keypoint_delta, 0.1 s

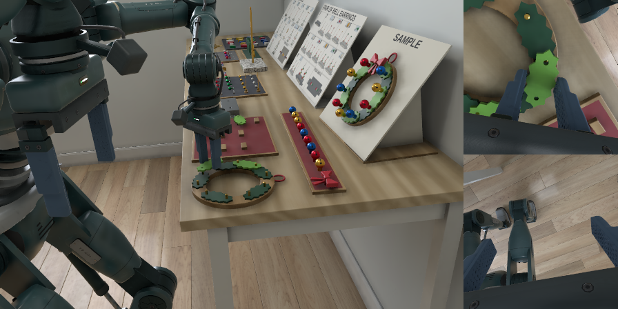R -178 208 404, 0 100 0, -11 0 -99, 110. L -77 411 831, 0 100 0, -70 0 71, 33. Base. Camera 1253, -3 43 90, 100 7 0

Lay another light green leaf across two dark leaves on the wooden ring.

R500500500 L500506500505500494494500506 B500500500
